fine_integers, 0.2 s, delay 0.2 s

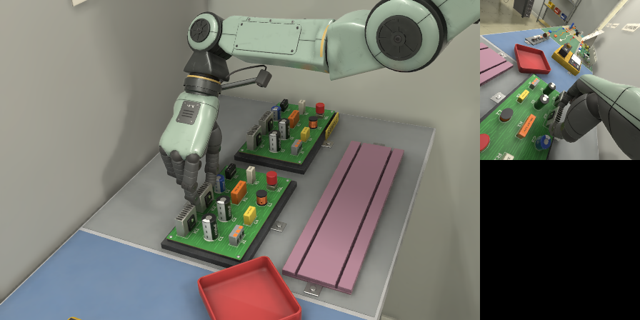R 657 59 61, 1 0 -100, -5 100 0, 22, tips 20 27 149, 20 83 150, 8 54 76, -14 51 67. Base. Camera 217 639 603, 43 -71 -56, -87 -48 -7
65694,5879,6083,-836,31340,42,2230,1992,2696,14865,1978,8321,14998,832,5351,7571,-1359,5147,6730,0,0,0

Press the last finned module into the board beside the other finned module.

65319,5857,4490,-871,31415,24,745,2191,5896,13865,2478,5171,13948,831,5313,7640,-1356,5108,6796,-2,0,4
